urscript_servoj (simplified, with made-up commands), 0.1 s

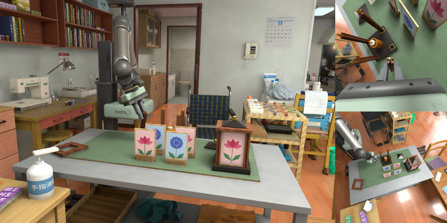R joints 81 34 12 99 22 49 -56, 286 -481 139, 37 12 -92, -44 -85 -29, 15. Torso joints 446. Base. Camera 660 -1552 395, -23 95 -20, 97 24 2
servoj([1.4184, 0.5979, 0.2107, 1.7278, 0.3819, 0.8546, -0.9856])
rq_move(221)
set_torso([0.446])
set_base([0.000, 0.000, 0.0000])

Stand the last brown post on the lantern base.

servoj([1.4792, 0.5943, 0.2916, 1.7578, 0.4423, 0.7793, -1.1495])
rq_move(255)
